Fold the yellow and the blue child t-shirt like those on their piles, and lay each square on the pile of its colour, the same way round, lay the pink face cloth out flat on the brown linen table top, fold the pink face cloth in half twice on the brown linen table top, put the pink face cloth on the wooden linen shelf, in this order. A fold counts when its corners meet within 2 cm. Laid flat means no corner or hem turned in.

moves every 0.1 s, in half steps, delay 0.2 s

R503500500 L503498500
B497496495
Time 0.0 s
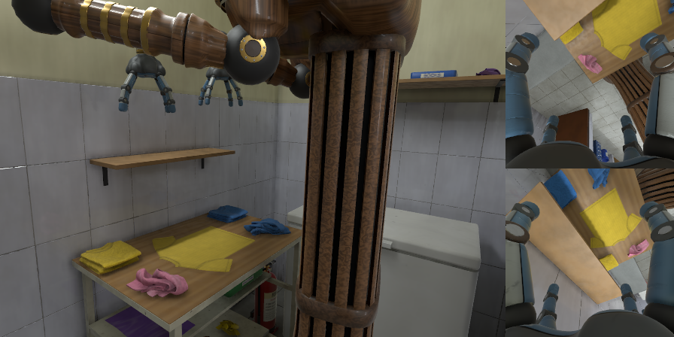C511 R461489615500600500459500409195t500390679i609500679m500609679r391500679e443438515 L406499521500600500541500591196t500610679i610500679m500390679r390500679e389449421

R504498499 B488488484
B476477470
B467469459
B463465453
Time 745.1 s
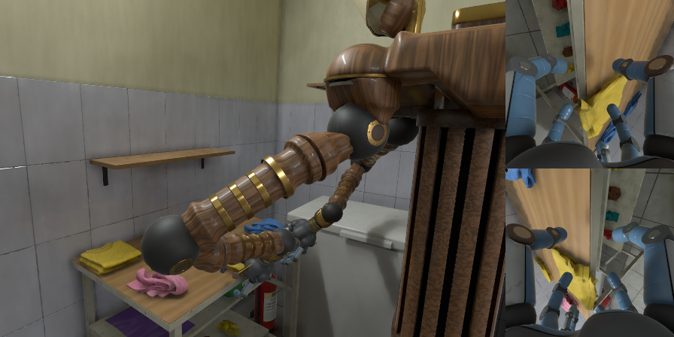C511 R535646553433570527507541409104t500438679i562500679m500562678r438500679e638558612 L492646498454570555412458478105t500562679i562500679m500438678r438500679e464566381

hold
hold
hold
R495502491 L506504501
R490506485 L511508504
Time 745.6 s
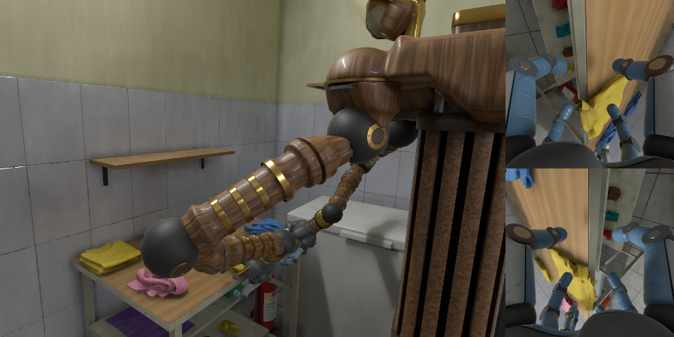C511 R535646553434570527507541409104t500438679i562500679m500562678r438500679e638558612 L492646498454570555412458478105t500562679i562500679m500438678r438500679e464566381

R485508481 L512510506
R484508480 L513510507
R483506478 L512508508
R480506478498500501500 L510506510
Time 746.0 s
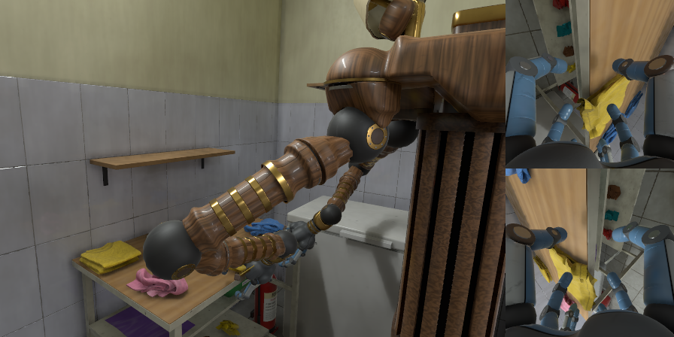C511 R533648550434570527507541409104t500438679i562500679m500562678r438500679e634562611 L494648499454570555412458478105t500562679i562500679m500438678r438500679e465569384

R477504477 L509502511
R475502479 L507500512
R476500483 L501500514
R474498487 L497500515
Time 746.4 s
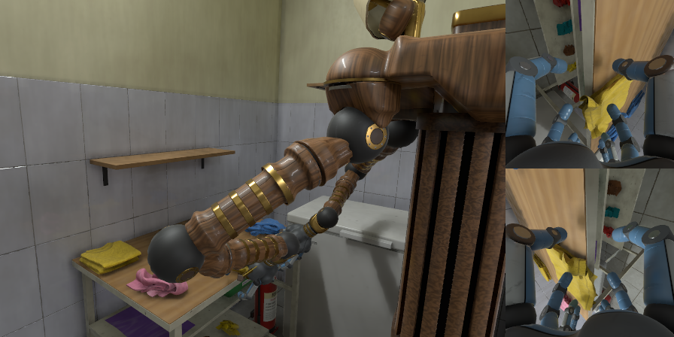C511 R528649545433570526506541409104t500438679i562500679m500562678r438500679e629567608 L496649502454570555412458478105t500562679i562500679m500438678r438500679e465571387

R473498491 L492498516
R474500493 L492498516
R478498495 L493498513
R482498496 L492498512502500499500
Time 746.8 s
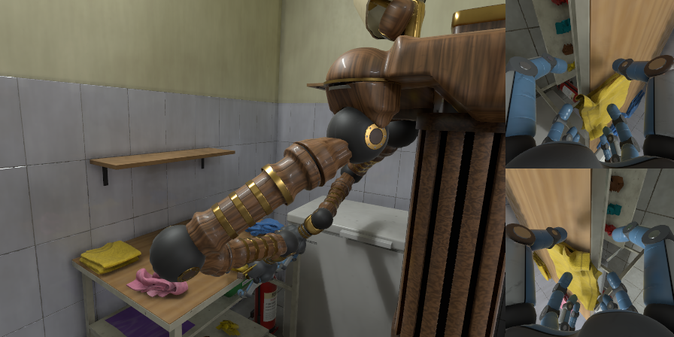C511 R522649543433570526507541409104t500438679i562500679m500562678r438500679e623570607 L494649505454570555412458478105t500562679i562500679m500438678r438500679e465572389

R489498496
hold
hold
hold
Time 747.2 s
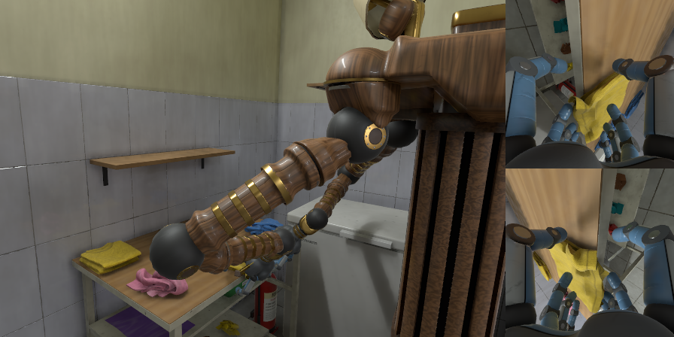C511 R518649542433570526507541409104t500438679i562500679m500562678r438500679e621570606 L493649508454570555411459478105t500562679i562500679m500438678r438500679e465571390

hold
L502506499
L502512499
L502514499
L500512500
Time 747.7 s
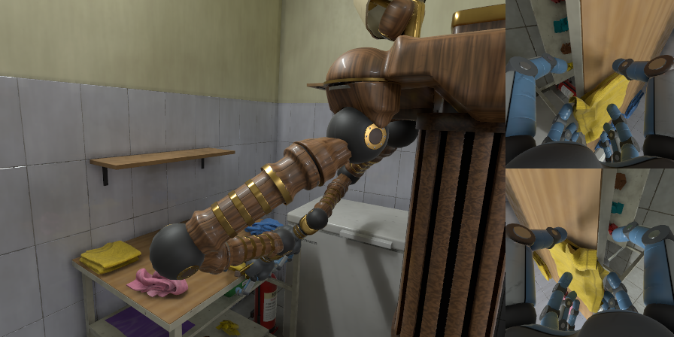C511 R518649542433570526507541409104t500438679i562500679m500562678r438500679e621570606 L493650508454570555411459478105t500562679i562500679m500438678r438500679e465572390

L498506501
hold
L500498500
hold
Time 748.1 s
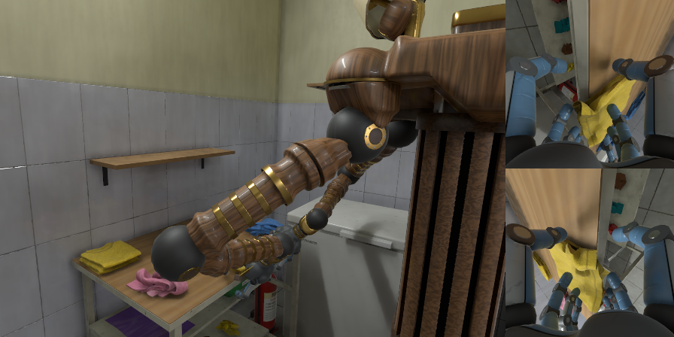C511 R518649542433570526507541409104t500438679i562500679m500562678r438500679e621570606 L493653508454570555411459478105t500562679i562500679m500438678r438500679e465572390

hold
R502500499502500499500 L498500497498498501500
R503500500503502498500 L494498492495496504500
R501502502503504498500 L494496489495494504500
R502502503506504498500 L494496489495494504500
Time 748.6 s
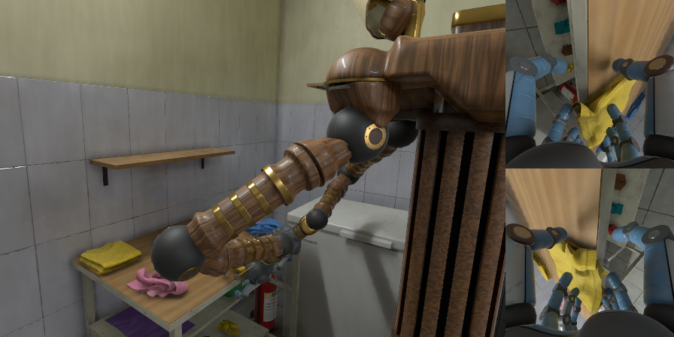C511 R518649542434570527506542409104t500438679i562500679m500562678r438500679e620571606 L492652507452570553412458477105t500562679i562500679m500438678r438500679e465573391

R502500506506506498500 L491496489494494505500
R503498510505508496500 L489494489494492505500
R501496514506508495500 L488492492494492505500
R502496516506506495500 L489490493494492505500
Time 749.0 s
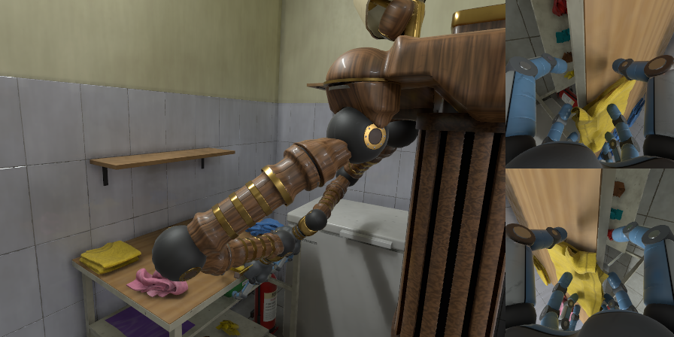C511 R519650544437570533504545411104t500438679i562500679m500562678r438500679e619573604 L489652505448571548415454475105t500562679i562500679m500438678r438500679e466573392

R502494509503504498500 L495486497
R501490502 L499484498
R502486499 L502482499
R502484499 L502480499
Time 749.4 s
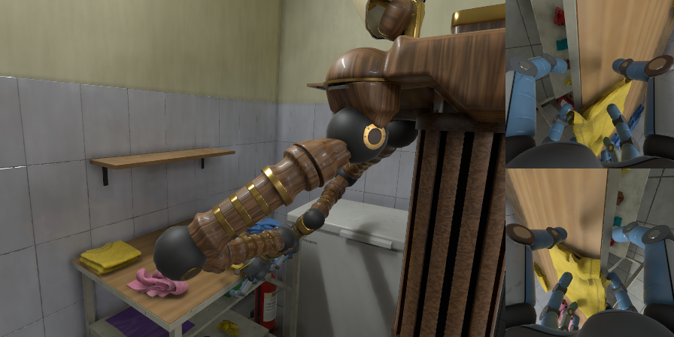C511 R519648547440571536502547412104t500438679i562500679m500562678r438500679e618573604 L487649504445571544417452473105t500562679i562500679m500438678r438500679e465573393

R502482499 L502480499
R502480499 L502480499
R500480500 L503480500
R500484500 L502484499
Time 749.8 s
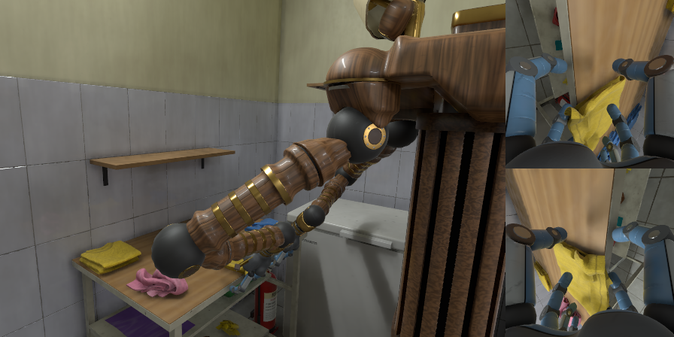C511 R519645547440571536502547412104t500438679i562500679m500562678r438500679e617571605 L488645504445571544417452473105t500562679i562500679m500438678r438500679e464572393

R502490499 L502490499
hold
hold
hold
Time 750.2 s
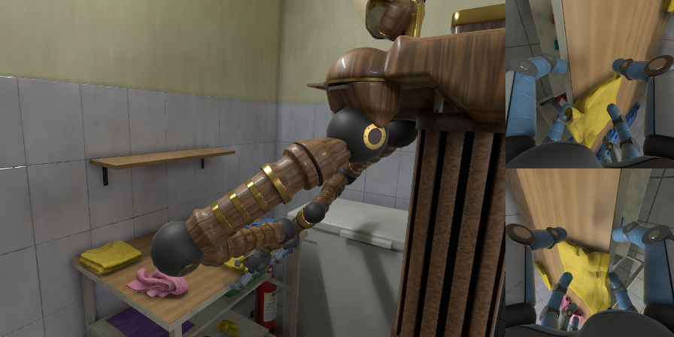C511 R519643547440571537502547412104t500438679i562500679m500562678r438500679e617571605 L488643504445571544417452473105t500562679i562500679m500438678r438500679e464571393

hold
hold
R500498497
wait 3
R502502499498502501500t500505500i495500500m500495500r505500500 L504500499503500498500t500495500i495500500m500505500r505500500
R502504496497502502500t500511500i489500500m500490500r511500500 L507502499506498495500t500489500i489500500m500510500r510500500
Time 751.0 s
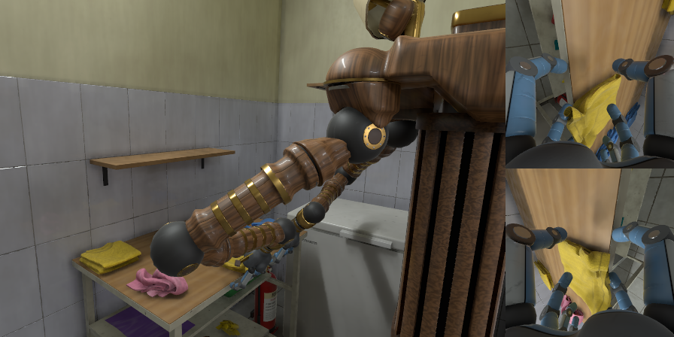C511 R519643546440571537502547412104t500438679i562500679m500562678r438500679e617571605 L488643504445571544417452473105t500562679i562500679m500438678r438500679e464572393

R503504495495502504500t500512500i488500500m500488500r512500500 L508504501506498495500t500488500i488500500m500511500r512500500
R503504495494502505500t500512500i488500500m500489500r512500500 L508504501506500495500t500487500i488500500m500511500r512500500
R502504493494502505500t500512500i488500500m500489500r512500500 L508504501506500495500t500488500i488500500m500511500r512500500
R502504493494502505500t500512500i488500500m500489500r512500500 L508504501506498495500t500488500i488500500m500511500r512500500
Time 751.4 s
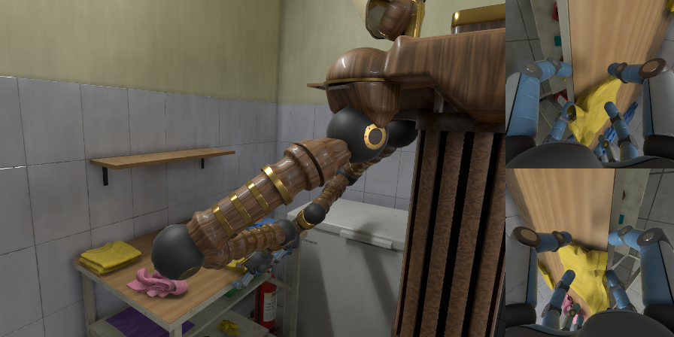C511 R519644546438571535499544410081t500450679i550500679m500551679r449500679e619572605 L489644504447571547415456470081t500550679i550500679m500449679r449500679e465572390

R501504494494502505500t500512500i488500500m500489500r512500500 L508504501506498495500t500487500i488500500m500511500r512500500
R501504494494500505500t500505500i488500500m500489500r511500500 L507504502506500495500t500494500i489500500m500512500r512500500
R501504494494500505500t500505500i493499499m500495500r506500500 L507504502506500495500t500494500i495500500m500505500r505500500
R499504496494502505500t500504500i492499499m500495500r505500500 L507504502506498495500i496500500m500505500r505500500
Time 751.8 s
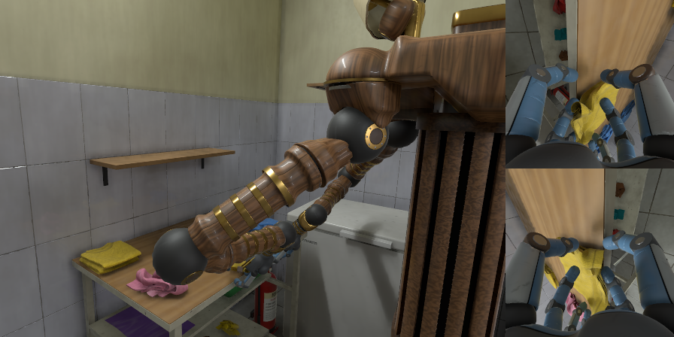C511 R519645544437570532496539408055t500464679i540501680m500538679r463500679e622573604 L491645505449571549414461468054t500535679i537500679m500462679r463500679e466574388

R498502494495500504500t500503499i493499498m500497499r504500499 L508504504506500495500t500497499i496500499m500503499r503500499
R499502493497500502500t500509496i484499494m500487495r514500494 L508502504505500496500t500493497i489500496m500510496r510500496
R499502493t500514493i476499489m500479490r522500489 L508502504t500500499i499500500m500502500r501500500
R499500493t500512495i480499491m500483493r517500492 L509500505t500502501
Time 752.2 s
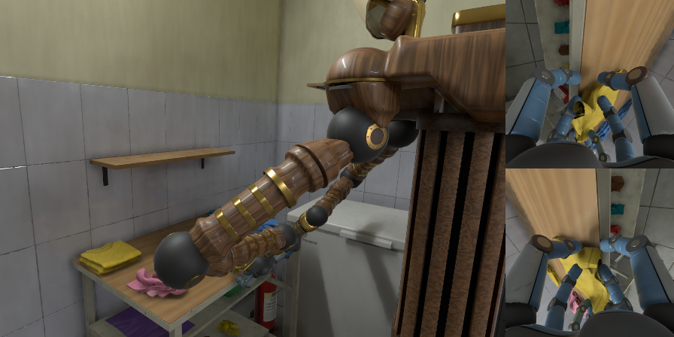C511 R519646543435570530495536407044t500469678i533501679m500532678r470500678e624574604 L492646506451570552413465465044t500531678i531500678m500468678r469500678e468575387

R499500493t500503500i493499498m500495499r504500499 L509500505
R499500493t500497503i504500504m500504504r495500504 L511500504
R501500492t500496503i507500505m499507504r493500505 L510500503
R501500492t500497502i506500503m499506503 L508500504
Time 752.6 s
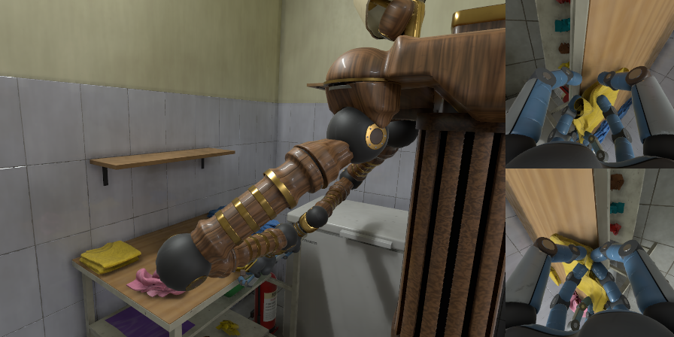C511 R518646541435570530495535407022t500478675i518500673m501519673r483500673e623575603 L494646507451570552413465465045t500533679i532500679m500468678r468500679e468576388

R500500490i504500502m500504502r496500502 L509500505
R498502491t500498501i504500502m500504502r497500502 L509500505
R498502491t500498501i503500502m500503502r497500502 L509500505
R501500492i503500501 L509500505
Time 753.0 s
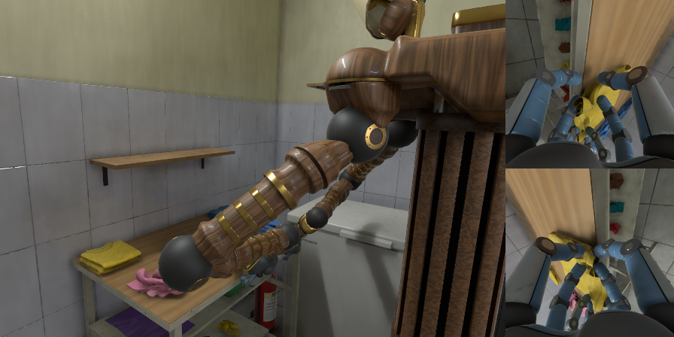C511 R518646540435570530495535407031t500475677i524500677m500525676r477500676e622577602 L496646508451570552413465465045t500533679i532500679m500468679r468500679e469578390

Ri502500501m500502501r498500501 L507500502
Rt500499501
hold
hold
